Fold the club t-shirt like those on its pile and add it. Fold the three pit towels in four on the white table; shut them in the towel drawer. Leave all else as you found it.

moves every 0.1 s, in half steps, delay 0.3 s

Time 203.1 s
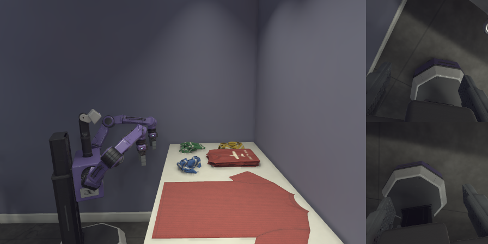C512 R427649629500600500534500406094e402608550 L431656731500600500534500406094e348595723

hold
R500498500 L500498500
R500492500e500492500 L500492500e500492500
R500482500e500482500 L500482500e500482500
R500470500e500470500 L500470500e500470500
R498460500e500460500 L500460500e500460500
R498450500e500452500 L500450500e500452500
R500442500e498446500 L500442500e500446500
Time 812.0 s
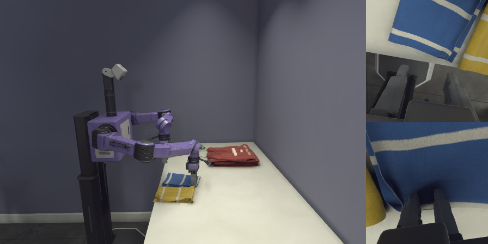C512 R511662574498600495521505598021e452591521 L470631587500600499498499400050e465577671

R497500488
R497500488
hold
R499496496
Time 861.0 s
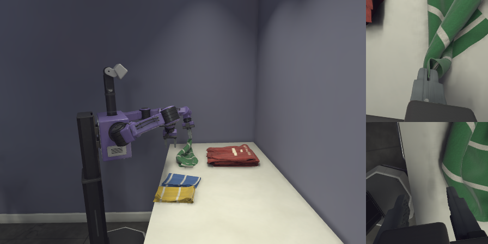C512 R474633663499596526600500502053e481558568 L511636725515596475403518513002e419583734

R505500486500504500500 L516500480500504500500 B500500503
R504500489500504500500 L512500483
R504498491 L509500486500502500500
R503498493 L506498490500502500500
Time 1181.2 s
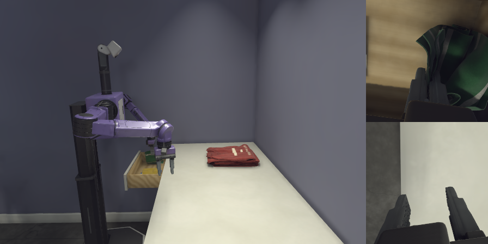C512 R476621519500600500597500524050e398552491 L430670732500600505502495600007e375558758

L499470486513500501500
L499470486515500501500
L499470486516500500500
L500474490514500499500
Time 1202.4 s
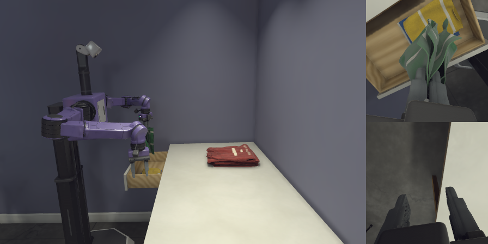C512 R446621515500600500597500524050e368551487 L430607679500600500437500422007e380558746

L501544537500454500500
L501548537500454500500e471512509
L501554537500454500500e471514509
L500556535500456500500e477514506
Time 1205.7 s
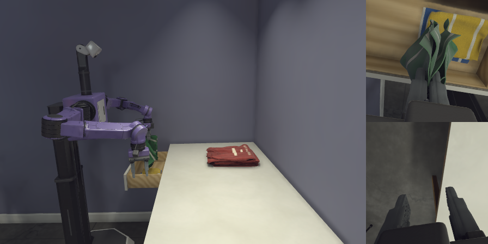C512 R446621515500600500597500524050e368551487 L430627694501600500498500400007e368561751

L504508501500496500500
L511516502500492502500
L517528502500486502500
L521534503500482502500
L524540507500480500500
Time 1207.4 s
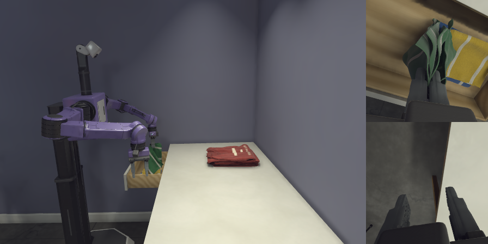C512 R446621515500600500597500524050e368551487 L436647704500600496519496402007e369567749

L492534535
L492534537
L492534537
L492534537498500500500
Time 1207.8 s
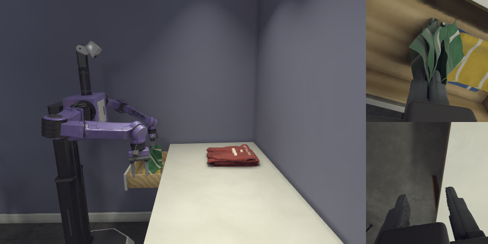C512 R446621515500600500597500524050e368551487 L434653710501600494519494402007e366567750

L492534535
L492534537
L492534535500500498500
L492536537
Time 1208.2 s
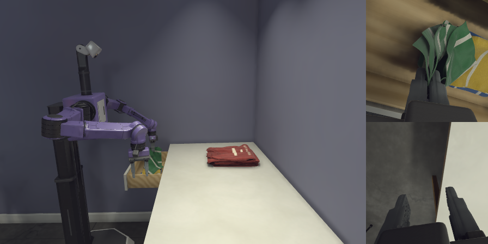C512 R446621515500600500597500524050e368551487 L433659716501600494519494402007e364567750

L494534534
L494528528
L497520521
L498512511
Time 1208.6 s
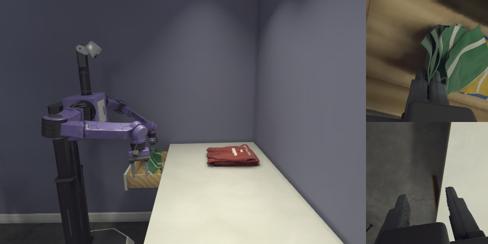C512 R446621515500600500597500524050e368551487 L432665722501600493519493402007e363568751

L499506506
hold
hold
hold
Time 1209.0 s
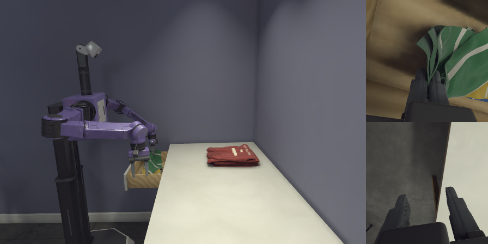C512 R446621515500600500597500524050e368551487 L431668725501600493519493402007e363568750

hold
L499504504
L497510513500502500500
L495518522e498508499
L494522526500504500500e493514497
L495526530500504500500e495514497
L495528530500504500500e501508498
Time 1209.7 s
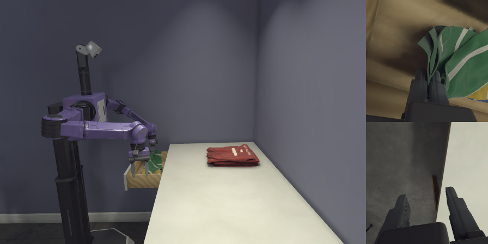C512 R446621515500600500597500524050e368551487 L431669726501600494518493402007e363569750

L495528532500504500500e503508497
L495528530500504500500
L495530530502506500500
L494530528
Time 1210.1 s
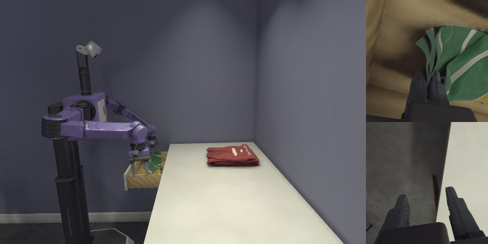C512 R446621515500600500597500524050e368551487 L430673730501600493516493402007e362571750

L494530528502506500500
L494530528
L494532528502506501500
L494532528502506501500
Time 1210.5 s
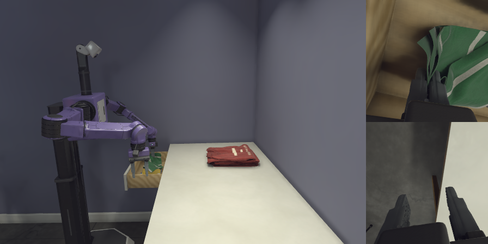C512 R446621515500600500597500524050e368551487 L430678735501600494513494401007e363572749

L494532528504508499500
L494532528504508499500
L495526522504508499500
L495520515502506500500
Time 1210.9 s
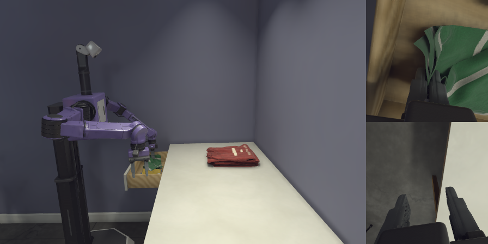C512 R446621515500600500597500524050e368551487 L429683740500600495510495401007e365574748

hold
hold
hold
hold
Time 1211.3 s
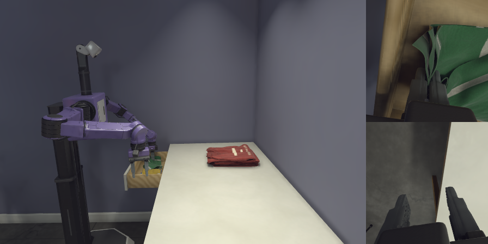C512 R446621515500600500597500524050e368551487 L428688744500600496506496400007e366576747

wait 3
L501502504500500500512
L500500508
L500496510502500501500
L501488512
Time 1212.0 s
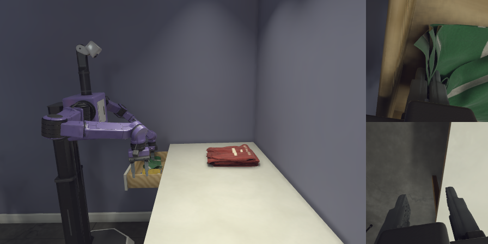C512 R446621515500600500597500524050e368551487 L428688744500600497505497400007e366577747

L500484510
L500480510502500500500
L497476505502502500500
L497468503504502499504
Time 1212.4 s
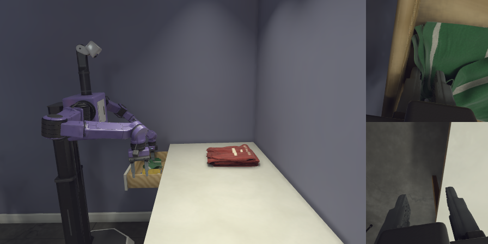C512 R446621515500600500597500524050e368551487 L428688746500600497505497400019e366576747

L494454499504504501500
L491442498504504501505
L485438489
L479438482500504500504
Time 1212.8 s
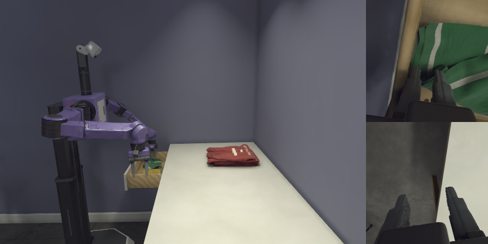C512 R446621515500600500597500524050e368551487 L428684746500600499504499400023e364574748

L477444473500506500500
L476446467500506500504
L475448463500506500500
L472450461500504500510
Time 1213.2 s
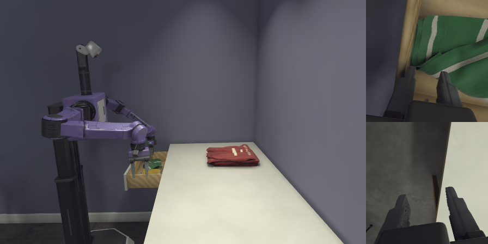C512 R446621515500600500597500524050e368551487 L426674745500600500502500400031e360568751

L470452462
L470454460498502500510
L469454458
L469458458499502502505
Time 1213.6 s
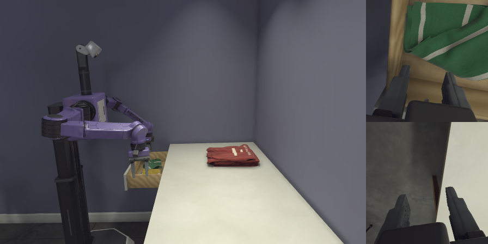C512 R446621515500600500597500524050e368551487 L421665739500600501499501400045e354562753

L473466465500500502500
L479476474
hold
hold
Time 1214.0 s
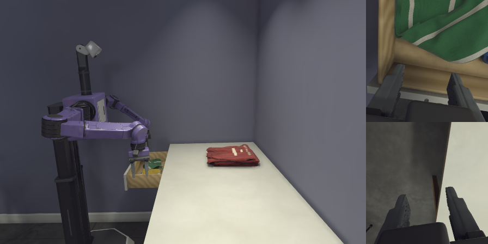C512 R446621515500600500597500524050e368551487 L416658733500600500498500400060e349558754

hold
L500500498
hold
hold
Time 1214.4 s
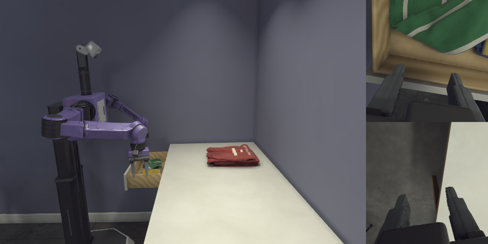C512 R446621515500600500597500524050e368551487 L414655729500600501498501400060e347556754

L513504493500500498500
L527510483500500498503
L543520475500500498500
L556528466499500496500e549546490
L563536464e554552487
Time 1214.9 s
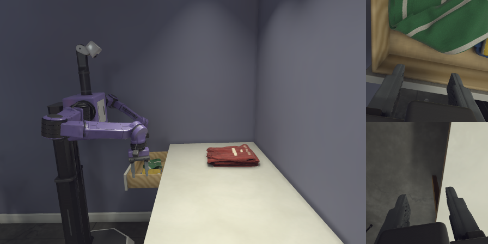C512 R446621515500600500597500524050e368551487 L414655729500600500498500400060e347556754

L565540462499500496500e558552484
L566542466501500496500
L564544468501500494503
L565546470
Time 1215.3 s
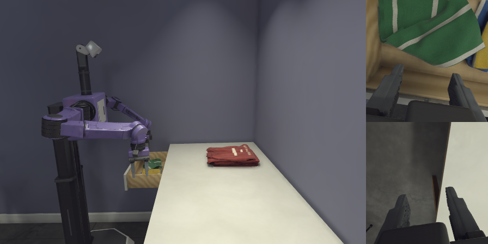C512 R446620515500600500597500524050e368551487 L422659724501600500498500400063e355563753

L561552471501500494500
L559554473
L557556478
L545546483499500496500e538540468
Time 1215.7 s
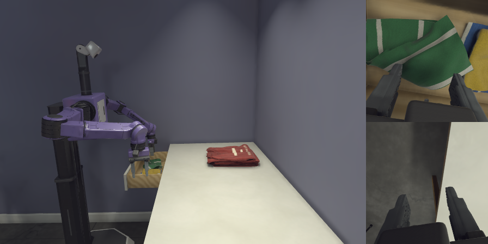C512 R446621515500600500597500524050e368551487 L433666719504600500498500400066e365571749

L532536488
L517520492
hold
L502502500
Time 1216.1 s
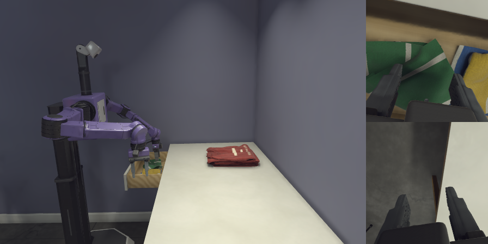C512 R446621515500600500597500524050e368551487 L443675715505600500498500400066e374578744

hold
hold
L504506501501500498500
L508512500
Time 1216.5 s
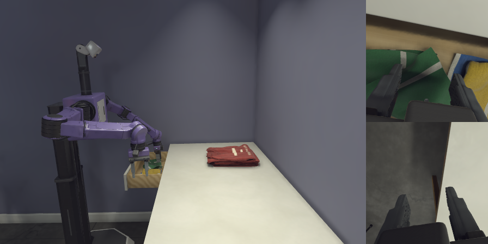C512 R446621515500600500597500524050e368551487 L445678714506600500498500400066e375580742

L512520497501500496500
L514526497499500494497
L516530496498500492497
L516532498500500492500
L514534497
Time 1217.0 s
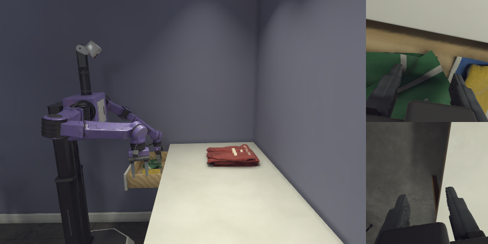C512 R446621515500600500597500524050e368551487 L446680714508600500498501400066e376581741

L512534497501500494500
L508534500
L504534499
L502528500
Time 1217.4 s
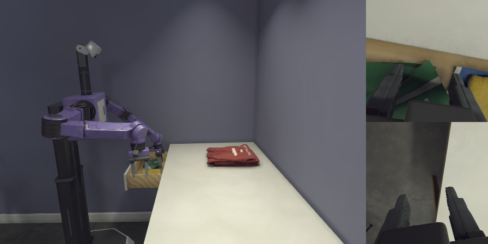C512 R446621515500600500597500524050e368551487 L449685713512599500498500400063e378583739

L500522500e500516490
hold
hold
L500502500
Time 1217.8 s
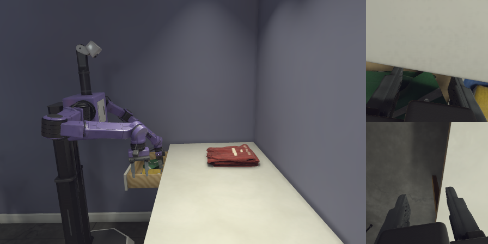C512 R446621515500600500597500524050e368551487 L450691713513599500498500400063e379586737

hold
hold
hold
L498500500500500500492
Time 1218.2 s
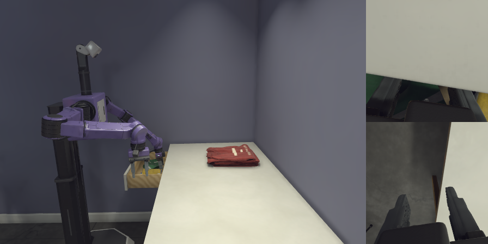C512 R446621515500600500597500524050e368551487 L450692713513599500498500400063e379588736

L498500500500500500483
L496500501
L496500499500500500490
L496500499
L496498499500500500490
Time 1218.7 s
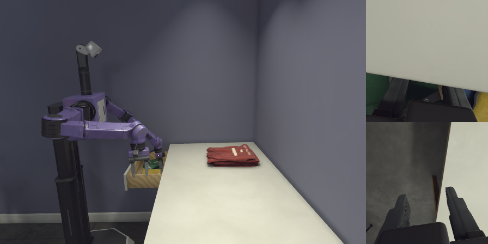C512 R446621515500600500597500524050e368551487 L450692713513599500498500400046e379588736

L496498501500500500490
L496500501
L496500501
hold
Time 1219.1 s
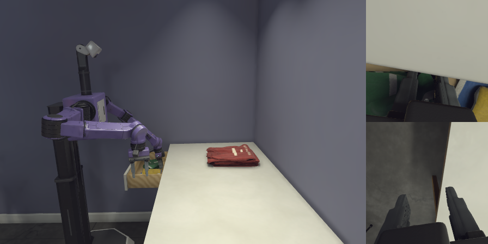C512 R446621515500600500597500524050e368551487 L449692713513599500498500400026e379587736

hold
L500500500500500500490
L500500500500500500490
hold
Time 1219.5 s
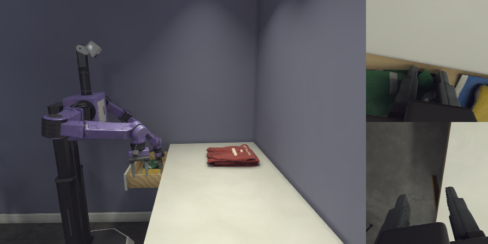C512 R446621515500600500597500524050e368551487 L448692713513599500498500400026e378587736

hold
L500500500500500500493
hold
L500500500500500500495
hold
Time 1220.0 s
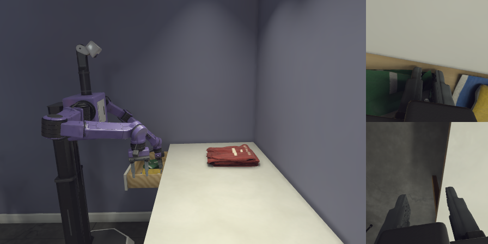C512 R446621515500600500597500524050e368551487 L448692713513599500498500400009e378587736

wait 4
L499492502
L495484505500498502500
L492472510499496502500
L489466515499492504490
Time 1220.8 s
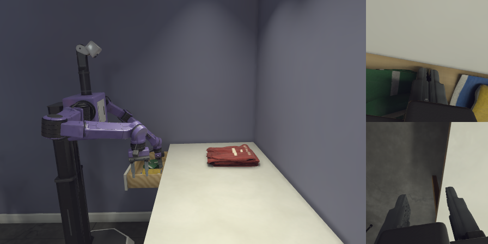C512 R446621515500600500597500524050e368551487 L448692713513599500498500400004e378587736

L487462522499490506500
L485462524499490506500
L485466530500490508500
L483470533500488508500
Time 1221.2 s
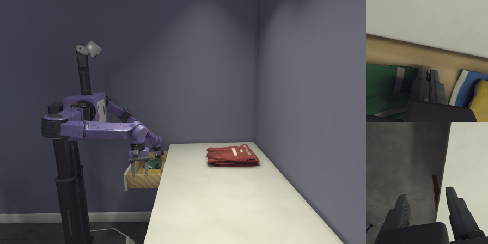C512 R446621515500600500597500524050e368551487 L447689715512599500500500400004e377585739

L486472534500488508500
L484472537499486506500
L485476539499486506500e482490512
L485480541499486506500
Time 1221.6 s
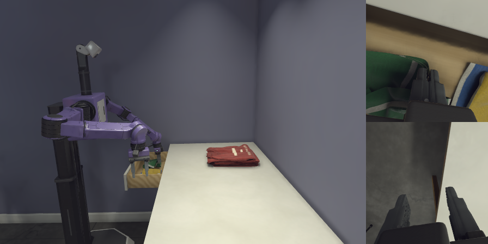C512 R446621515500600500597500524050e368551487 L445683719508600501507500400004e375581742

L487482540499486506500
L488484544499486506500
L490486544499486506500
L490490544499488504500
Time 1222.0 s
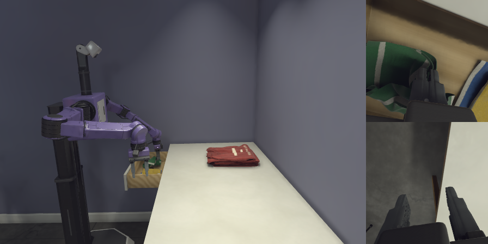C512 R446621515500600500597500524050e368551487 L442678725504600501514500401004e372578744

L492492537499490504500
L494496528499492502500
L497498515
hold
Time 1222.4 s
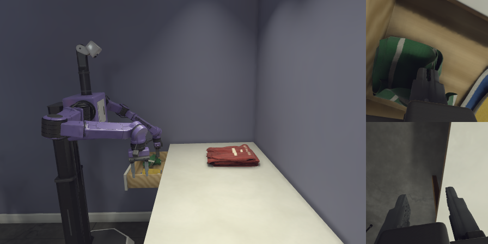C512 R446621515500600500597500524050e368551487 L440676733501600501522500402004e370576746

hold
hold
R495502524502502500500
R490504552504504501506
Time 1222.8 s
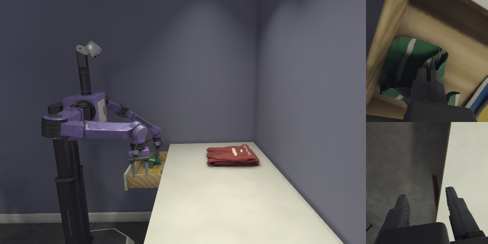C512 R446621515500600500597500524050e368551487 L440676736500600500525500403004e370575746

R484508586509508502500
R479512610511510502504
R478516624513512501500
R478518631513512501504
R478518633513514503500
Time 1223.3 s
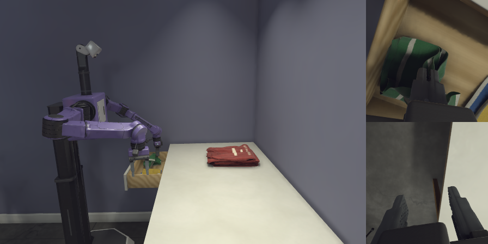C512 R445621522500600502598500522056e369551487 L440675736500600500525500403004e370575746

R478520633513512503504
R480520632513512501500
R478522633513512501503
R481522634513510501500
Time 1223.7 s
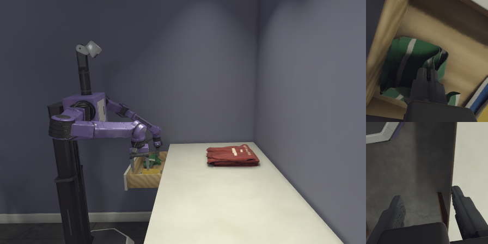C512 R441624543499600509599500515065e377552488 L440676736500600500525500403004e370575746

R483522634513508501500e584522535
R484524633515506501500
R484526633515506501505
R484528631515506501500
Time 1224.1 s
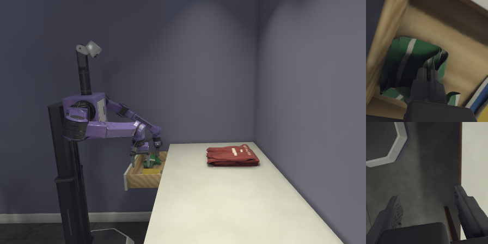C512 R438628565499599515600500508072e389554492 L440676736500600500525500403004e370575746

R484530631514506499503e584534568
R486532631512506499500e579542574
R486532631512504499500
R488532632514504499500
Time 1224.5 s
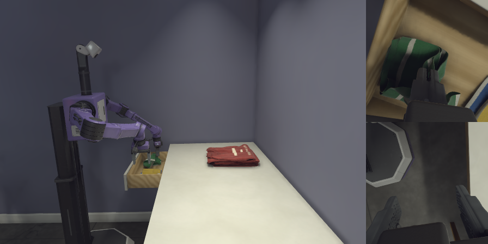C512 R435632588499597523600500504077e404558500 L440676736500600500525500403004e370575746

R488532632514504499505
R490534632515506501500e553546594
R492532631514506499500e544550597
R492532631514504499500e534552601
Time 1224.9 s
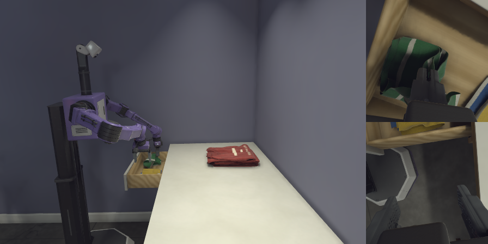C512 R433637607499596528600500502080e418565513 L440675736500600500525500403004e370575746

R494530631514502499500e527550605
R496530630512502499500e522544608
R497530632512500499504e514542610
R497530632512500499500e506540612
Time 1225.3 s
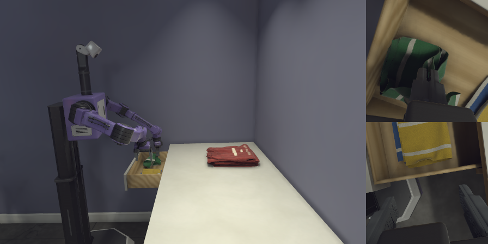C512 R431643629500594535600500499085e426572530 L440676736500600500525500403004e370575746

R497530632512500497500e498540612
R498530630512500497500e490538611
R499530626512500497500e482534607
R500524605512500499500e480528589
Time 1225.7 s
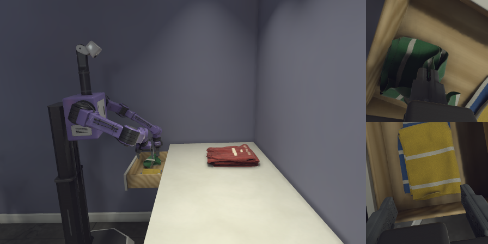C512 R429648653500591542600501498089e429579548 L440676736500600500525500403004e370575746

R504518577e481520566
R504510544
hold
R503502505
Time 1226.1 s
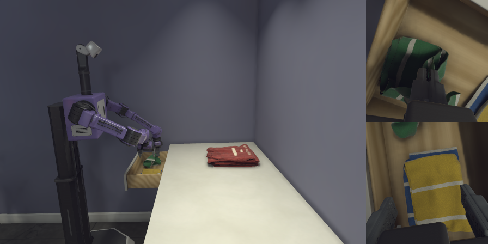C512 R428653674500588548600501499089e427585566 L440676736500600500525500403004e370575746

hold
hold
hold
hold
